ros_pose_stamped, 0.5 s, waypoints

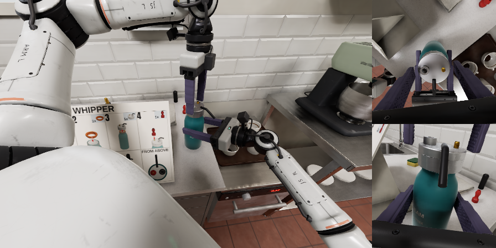R 434 303 1020, -15 97 -21, 99 16 0, 78. L 435 293 1123, 0 0 -100, 96 29 0, 81. Base. Head 43 41. Camera 131 57 1367, 55 51 -66, 68 -73 0
right_pose: {position: {x: 0.4336, y: 0.3030, z: 1.0201}, orientation: {x: -0.507, y: -0.591, z: -0.407, w: 0.478}}
right_gripper: {position: 0.0775}
left_pose: {position: {x: 0.4352, y: 0.2926, z: 1.1233}, orientation: {x: 0.596, y: 0.803, z: 0.001, w: 0.001}}
left_gripper: {position: 0.0812}
base: {forward: 0.0000, left: 0.0000, turn_left: 0.000}
head: {pan: 0.746, tilt: 0.723}

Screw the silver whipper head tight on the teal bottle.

right_pose: {position: {x: 0.4336, y: 0.3031, z: 1.0201}, orientation: {x: -0.507, y: -0.591, z: -0.406, w: 0.479}}
right_gripper: {position: 0.0669}
left_pose: {position: {x: 0.4352, y: 0.2926, z: 1.1053}, orientation: {x: 0.499, y: 0.867, z: 0.001, w: 0.001}}
left_gripper: {position: 0.0582}
